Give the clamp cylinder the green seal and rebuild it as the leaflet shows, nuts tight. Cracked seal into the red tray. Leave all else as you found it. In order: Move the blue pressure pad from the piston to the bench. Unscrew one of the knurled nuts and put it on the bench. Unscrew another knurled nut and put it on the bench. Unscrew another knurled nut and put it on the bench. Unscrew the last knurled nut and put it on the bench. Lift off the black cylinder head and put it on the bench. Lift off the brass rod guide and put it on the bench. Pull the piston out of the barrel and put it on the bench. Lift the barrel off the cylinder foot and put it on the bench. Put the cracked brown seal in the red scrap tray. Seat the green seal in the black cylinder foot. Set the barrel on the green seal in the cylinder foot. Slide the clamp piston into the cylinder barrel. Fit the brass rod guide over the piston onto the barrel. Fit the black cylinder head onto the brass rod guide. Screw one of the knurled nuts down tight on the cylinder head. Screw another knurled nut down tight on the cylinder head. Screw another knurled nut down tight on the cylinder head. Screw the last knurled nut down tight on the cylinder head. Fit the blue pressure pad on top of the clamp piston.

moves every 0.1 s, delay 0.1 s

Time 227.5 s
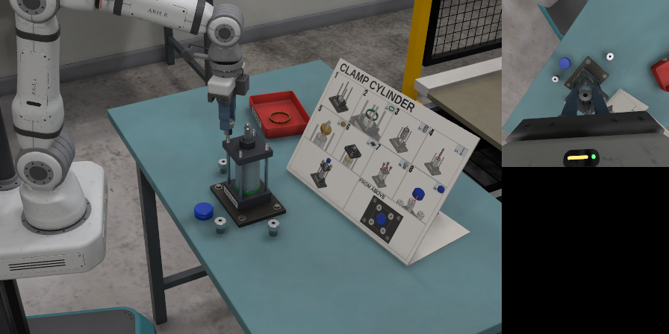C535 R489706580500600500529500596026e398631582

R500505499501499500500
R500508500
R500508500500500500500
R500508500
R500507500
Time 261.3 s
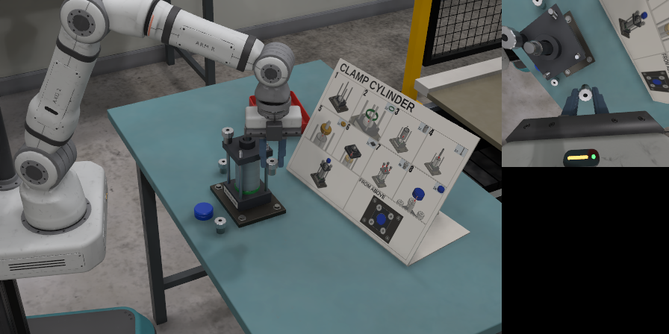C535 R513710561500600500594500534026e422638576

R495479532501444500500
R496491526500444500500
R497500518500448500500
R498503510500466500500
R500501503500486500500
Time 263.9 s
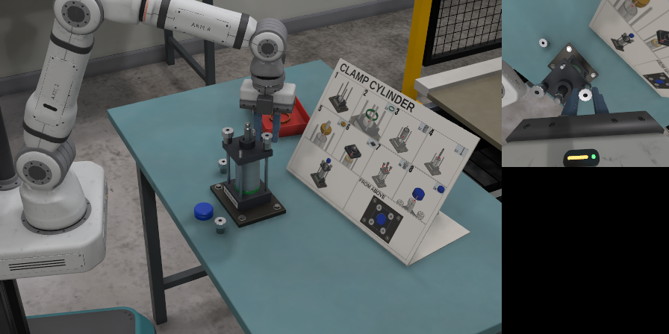C535 R511711573500600500592500461026e420637579

R500501499500564500500
R499501499500564500500
R499501500500564500500
R499501500500564500500
R499501500500564500500
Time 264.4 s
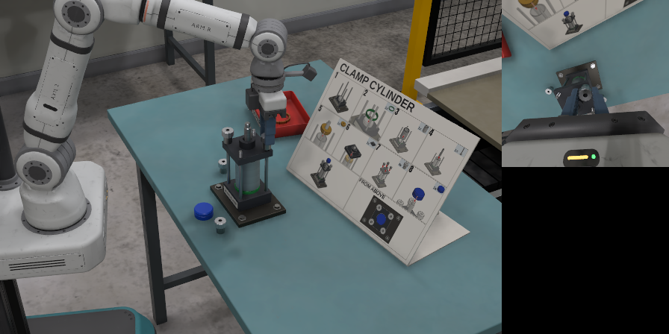C535 R511711573500600500494500400026e420637579

R499501500500564500500
R499501500500564500500
R499501500500564500500
R499501500500564500500
R499501500500564500500
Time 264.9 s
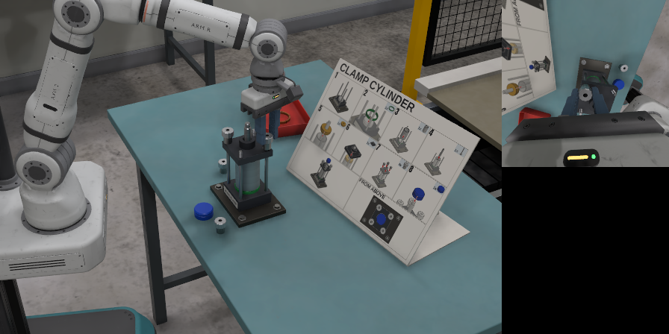C535 R511711572500600500413500451026e420637579

R499501501500564500500
R500501501500564500500
R500501501500563501500
R500501501500563500500
R500501501500564500500
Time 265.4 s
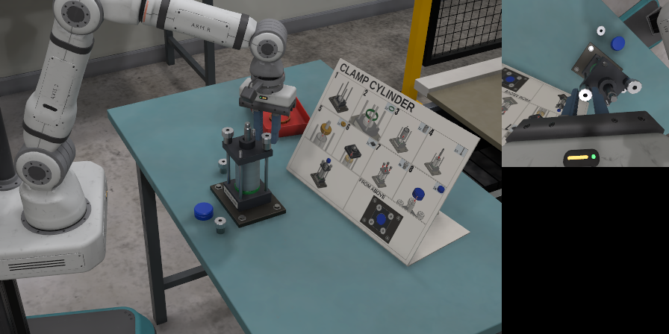C535 R511711572500600500417500556026e420637579

R500501501500564500500
R500501500500560500500
R500501500500539500500
R500501500500516500500
hold
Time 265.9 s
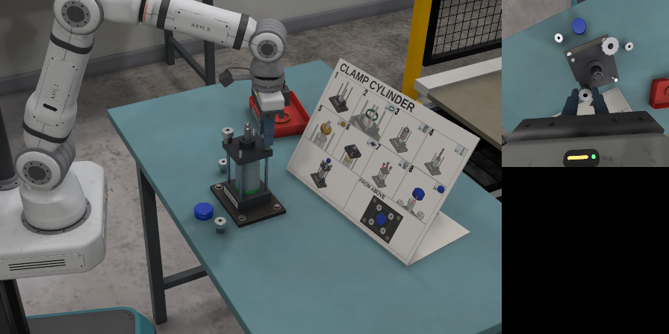C535 R511711573500600500481500598026e420637579

hold
R500501500500500500510
hold
hold
hold
R500500500500495500500
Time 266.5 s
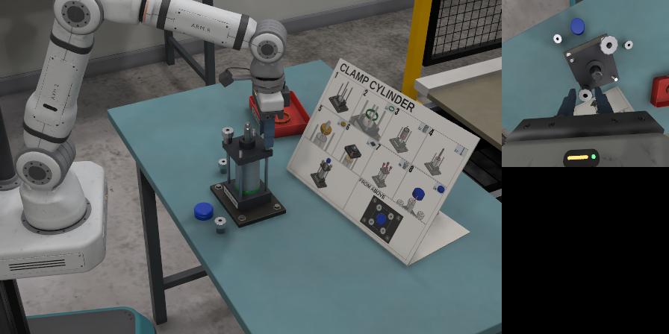C535 R511711573500600500482500598036e420637579

R500500500500475500500
R500500500500452500500
R500499500500439500500
R500499500500437500500
R500499500500437500500
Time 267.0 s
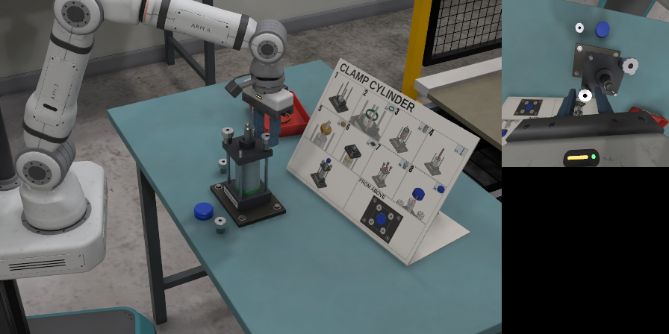C535 R511711573500600500413500549036e420637579

R500500500500437500500
R500500500500436500500
R500500500500436500500
R500500500500437500500
R500500500500437501500
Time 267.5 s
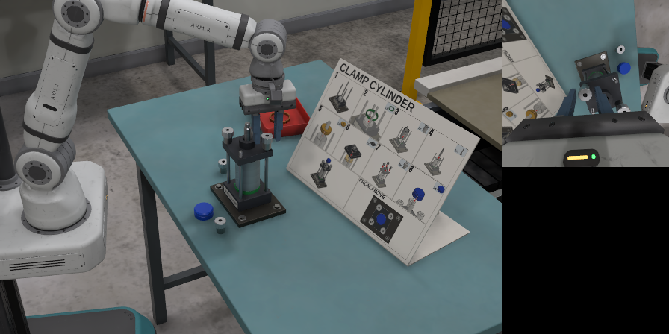C535 R511711573501600500411500453036e419637579

R500499500500437501500
R500499500500436500500
R500500500500436500500
R500500500500437500500
R501500500500437500500
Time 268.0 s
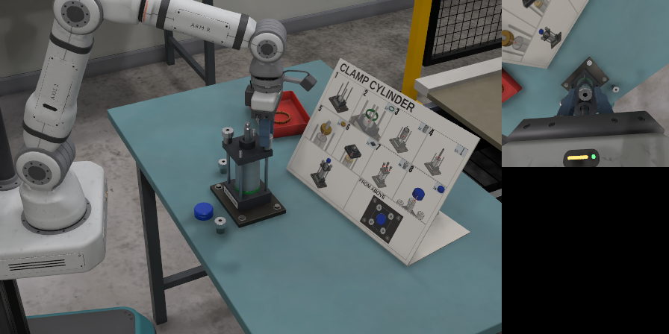C535 R511711573500600500502500400036e420637579

R500500500500437500500
R499499500500436500500
R500500500500436500500
R500500500500436500500
R500500500500437500500
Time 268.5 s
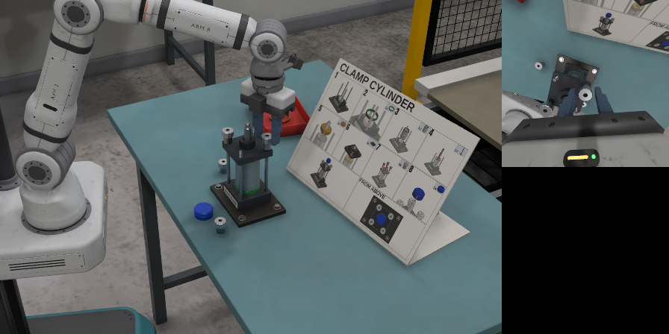C535 R511711573500600500590500457036e420637579

R500499500500437500500
R500499500500437500500
R500500500500436500500
R499500500500436500500
R499500500500437500500
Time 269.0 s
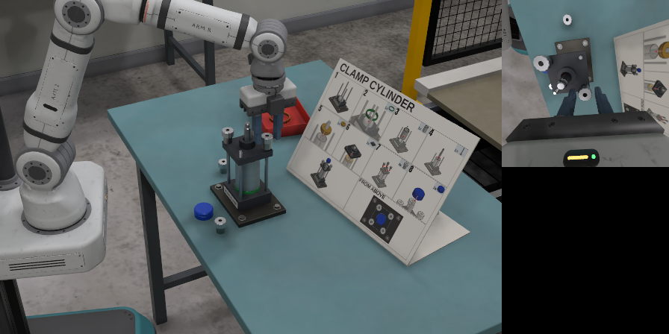C535 R511711573500600500571500570036e420637579

R500500500500441500478
R500500500500461500500
hold
R500500500500497500500
R500500500500504500490
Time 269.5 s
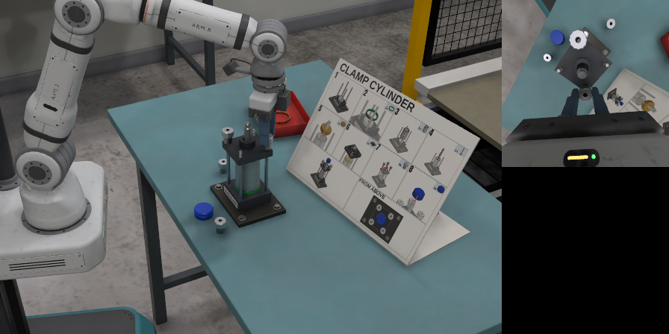C535 R511711573500600500533500594026e420637579

R500500500500525500490
R500500500500548500500
R500500500500560500500
R500500500500563500500
R500500500500564500500
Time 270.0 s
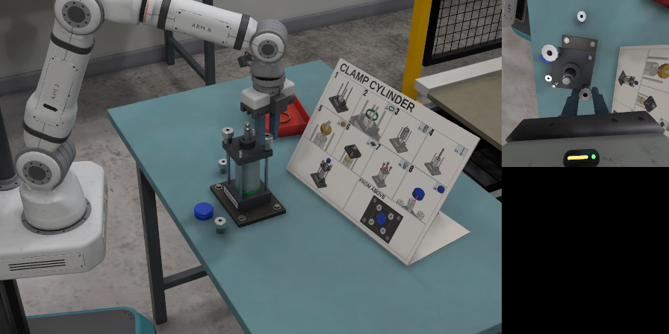C535 R511711573500600500589500546025e420637579

R500500500500564500500
R500500500500563500500
R500500500500563500500
R500500500500563500500
R500500500500564500500
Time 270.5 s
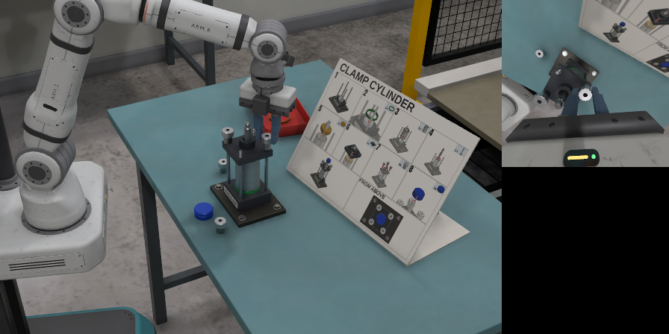C535 R511711573500600500581500441025e420637579

R500500500500564500500
R500500500500564500500
R500500500500563500500
R500500500500563500500
R500500500500563500500
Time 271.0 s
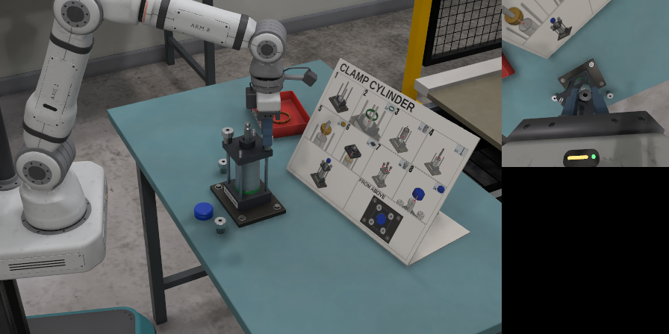C535 R511711573500600500483500401025e419637579

R500500500500564500500
R500500500500564500500
R500500500500564500500
R500500500500563500500
R500500500500563500500
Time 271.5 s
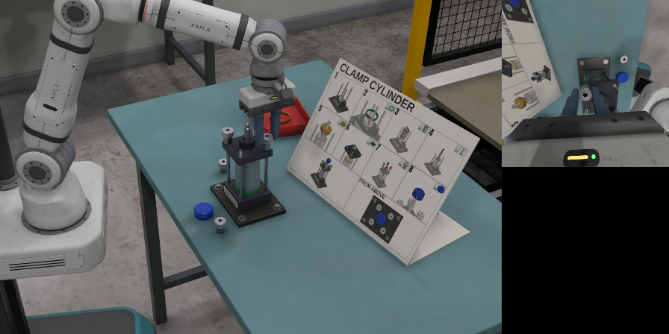C535 R511711573500600500404500471025e420637579

R500500500500564500500
R500500500500564500500
R500500500500564500500
R500500500500563500500
R500500500500563500500
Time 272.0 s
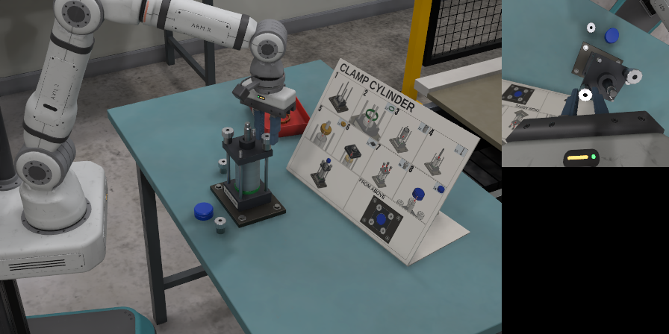C535 R511711573500600500431500573025e420637579

R500500500500559500500
R500500500500539500500
R500500500500517500500
hold
hold
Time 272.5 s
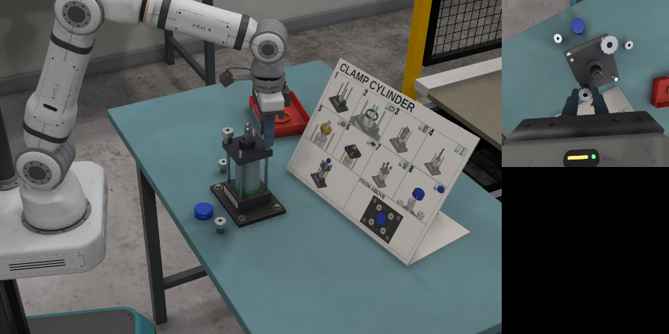C535 R511711573500600500482500598025e420637579

R500500500500499500510
hold
hold
hold
R500500500500496500500
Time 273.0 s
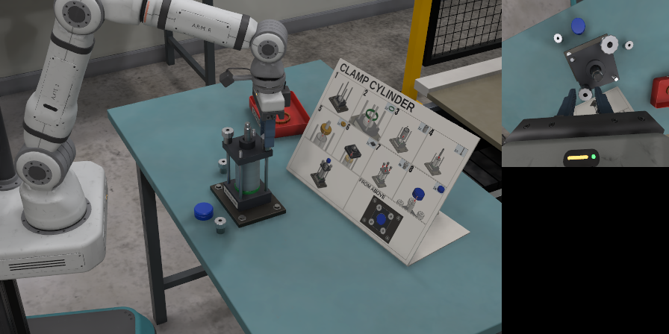C535 R511711573500600500481500598035e420637579

R500500500500476500500
R500499500500453500500
R500499500500440500500
R500499500500437500500
R500500500500436500500
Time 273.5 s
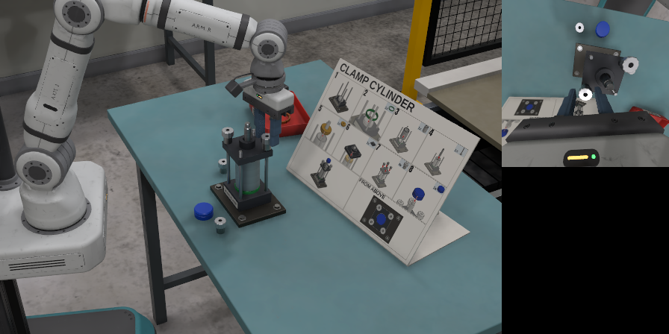C535 R511711573500600499413500549035e420637579

R499500500500436500500
R499500500500437501500
R500500500500437501500
R501500500500436500500
R500500500501436500500
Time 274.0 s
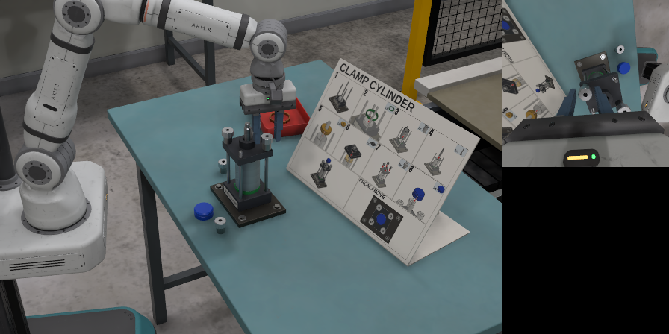C535 R511711573500600499412500453035e420637579

R499499500500437500500
R500500500500437500500
R500500500500437500500
R500500499500436500500
R500499500500436500500
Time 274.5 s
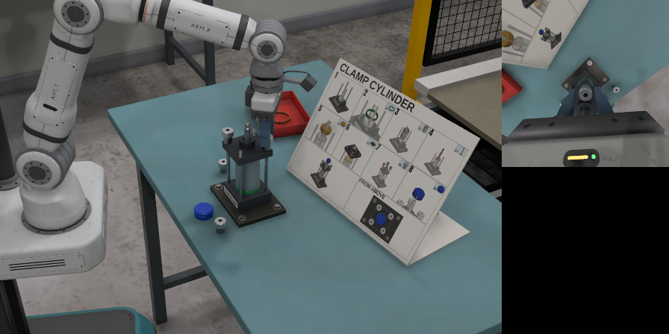C535 R511711572501600500513500401035e420637579

R500500500500437500500
R500500500500437500500
R500500500500437500500
R500499500500436500500
R500500500500436500500
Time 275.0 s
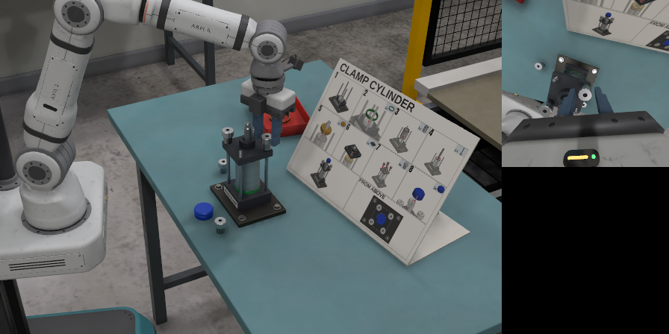C535 R511711573500600501595500468035e420637579

R500500500500436500500
R500500500500437500500
R499500500500437500500
R499500500500437500500
R500500500500436500500
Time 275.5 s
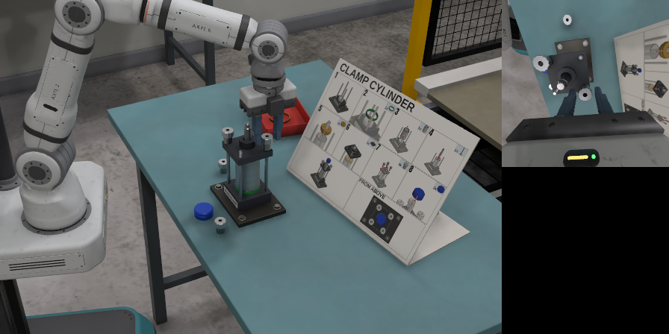C535 R511711573499600500572500570035e420637579

R500499500500440499478
R500500500500461500500
R499500500500484500500
R500500500
hold
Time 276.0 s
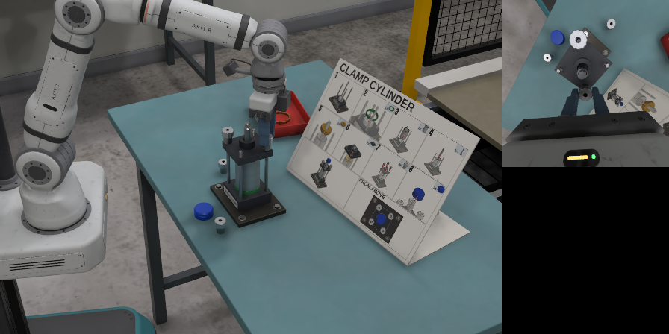C535 R511711573500600500533500594026e420637579

hold
R500500500500504500490
R500500500500525500500
R500500500500548500500
R500500500500561500500
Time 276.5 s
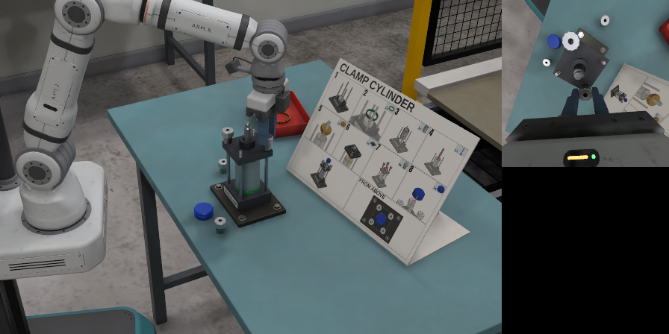C535 R511711573500600500570500572025e420637579

R500500500500563500500
R500500500500563500500
R500500500500563500500
R500500500500564500500
R500500500500564500500
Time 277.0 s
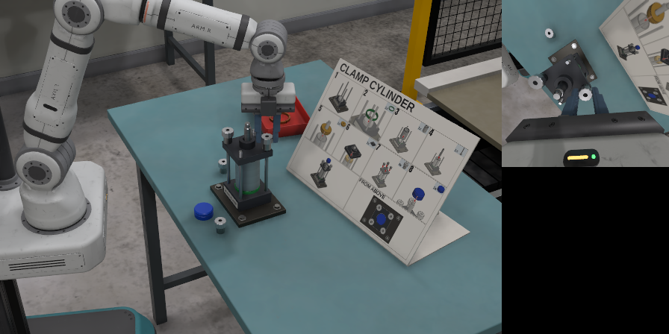C535 R511711573500600501598500481025e420637579

R500500500500564500500
R500500500499563500500
R500500500499563500500
R500500500500563500500
R500500500500564500500
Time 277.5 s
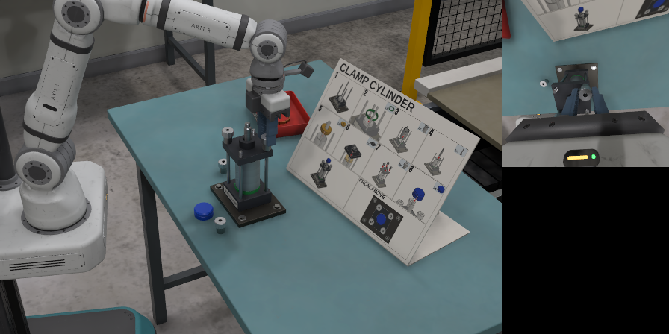C535 R511711573500600500516500401025e420637579

R500500500500564500500
R500500500500564500500
R500500500500563500500
R500500500500563500500
R500500500500563500500
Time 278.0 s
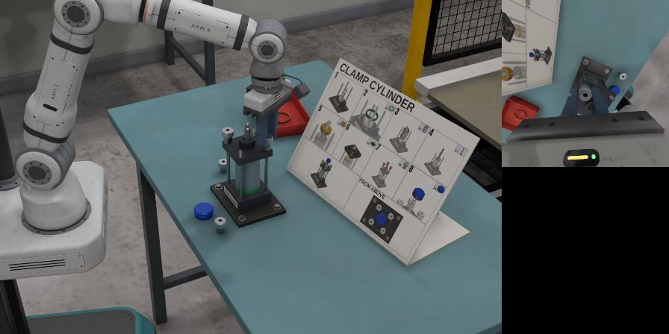C535 R511711573500600500426500433025e420637579

R500500500500564500500
R500500500500564500500
R500500500500564500500
R500500500500563500500
R500500500500563500500
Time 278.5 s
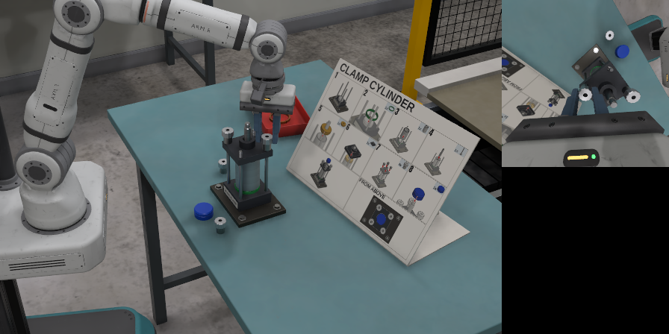C535 R511711573500600500407500536025e420637579

R500500500500564500500
R500500500500564500500
R500500500500559500500
R500500500500539500500
hold
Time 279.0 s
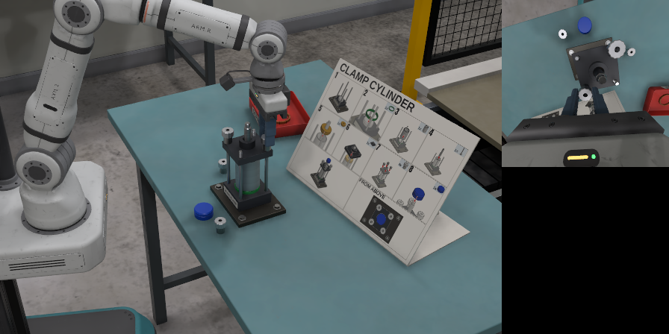C535 R511711573500600500481500598025e420637579

R500500500500503500500
hold
hold
R500500500500500500510
hold
hold
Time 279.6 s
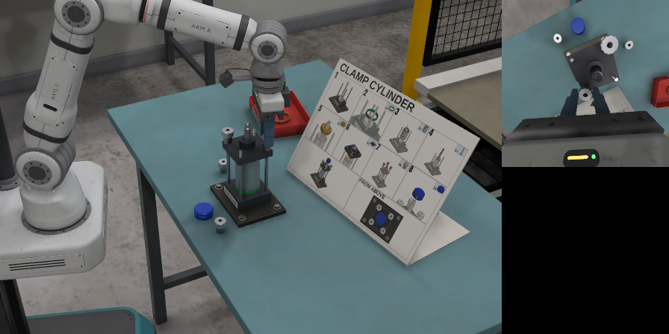C535 R511712573500600500482500598035e420637579

hold
R500500500500487500500
R500500500500463500500
R500500500500444500500
R500499500500438500500
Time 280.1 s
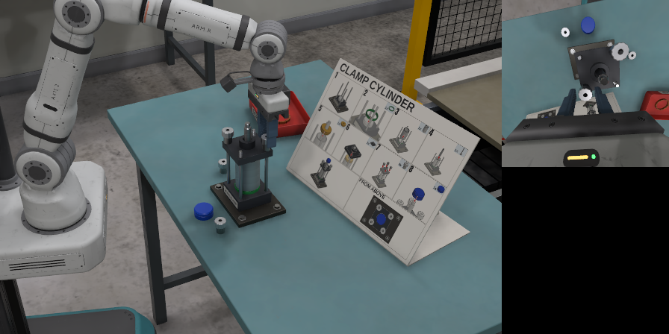C535 R511712573500600500442500582035e420637579

R500499500500437500500
R500500500500436500500
R500500500500436500500
R500500500500437500500
R500499500500437500500
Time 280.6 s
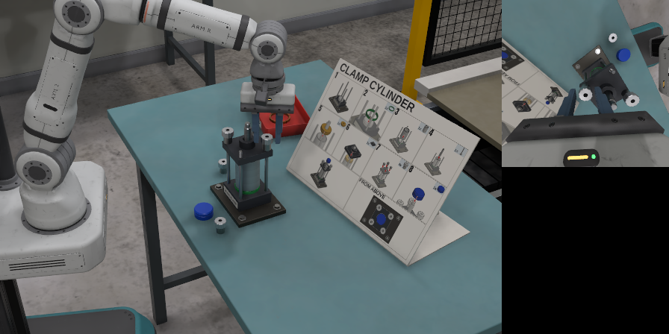C535 R511712573500600500401500485035e420637579

R500500500500437501500
R500500500500436501500
R500500500500436500500
R499500500500436500500
R499500500500437500500
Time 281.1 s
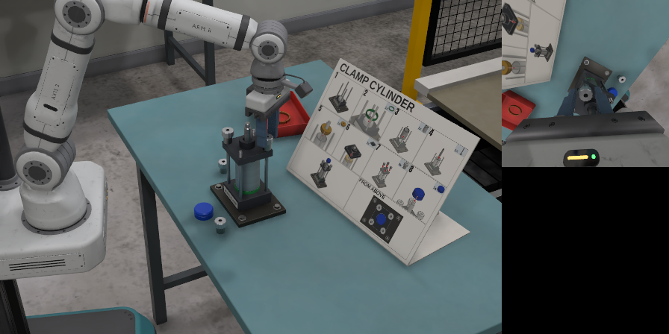C535 R511711573500600500470500405035e420637579

R500500500500437500500
R500500500500437500500
R500499500500436500500
R500499500500436500500
R500500500500437500500
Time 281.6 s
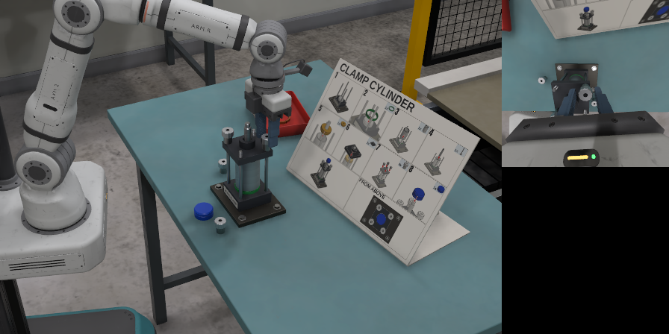C535 R511711573500600500572500430035e420637579

R500500500500437500500
R500500500500437500500
R500500500500436500500
R500500500500436500500
R500500500500437500500
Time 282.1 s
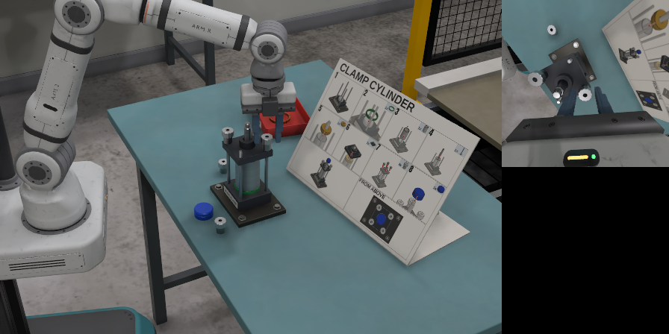C535 R511712573500600500594500533035e420637579

R500500500500437500500
R499500500500437500500
R499500500500450500478
R500499500500473500500
hold
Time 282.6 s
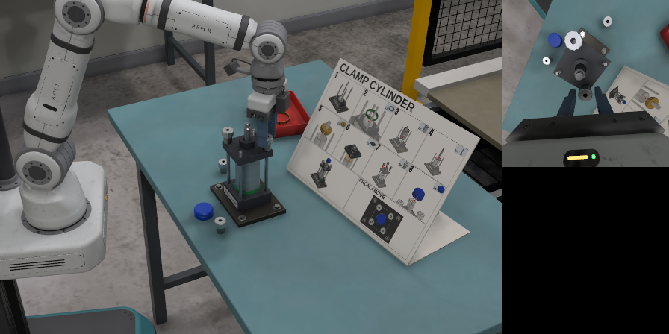C535 R511712573500600500533500594026e420637579

hold
hold
hold
R500500500500513500490
R500500500500537500500
R500500500500556500500
